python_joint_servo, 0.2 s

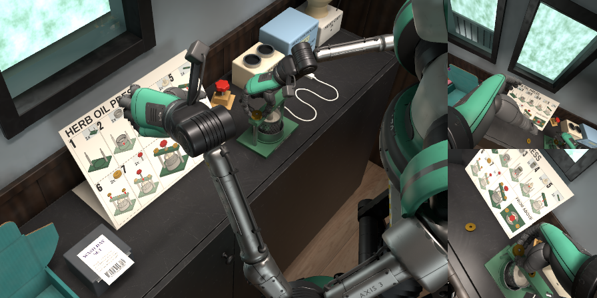R joints -24 53 1 122 27 -56 36, 375 -328 144, 0 1 -100, 100 -7 0, 22, tips 14 27 124, 24 66 125, 6 64 124, -10 41 57, -22 41 51. L joints 47 29 -16 114 62 -82 69, 494 65 545, 1 -84 -55, -100 -5 6, 96, tips 15 12 123, 21 -106 124, 4 -106 125, -13 -107 122, -28 -104 102. Torso joints 442. Base. Camera 275 698 1150, 12 -65 -75, -98 -19 0
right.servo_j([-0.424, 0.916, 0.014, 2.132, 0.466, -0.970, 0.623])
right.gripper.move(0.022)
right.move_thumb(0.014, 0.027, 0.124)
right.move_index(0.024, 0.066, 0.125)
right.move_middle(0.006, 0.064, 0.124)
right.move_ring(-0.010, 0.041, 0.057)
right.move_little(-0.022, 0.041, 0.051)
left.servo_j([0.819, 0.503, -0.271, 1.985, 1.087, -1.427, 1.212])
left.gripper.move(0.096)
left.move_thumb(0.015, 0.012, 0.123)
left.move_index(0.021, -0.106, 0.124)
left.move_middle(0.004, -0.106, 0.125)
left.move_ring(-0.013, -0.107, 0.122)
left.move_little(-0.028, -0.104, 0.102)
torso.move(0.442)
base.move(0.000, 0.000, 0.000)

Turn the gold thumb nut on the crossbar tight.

right.servo_j([-0.274, 0.642, -0.087, 2.146, 0.055, -1.369, 1.010])
right.gripper.move(0.007)
right.move_thumb(0.018, 0.041, 0.120)
right.move_index(0.022, 0.060, 0.123)
right.move_middle(0.006, 0.061, 0.123)
right.move_little(-0.021, 0.041, 0.051)
left.servo_j([0.821, 0.501, -0.274, 1.979, 1.086, -1.426, 1.210])
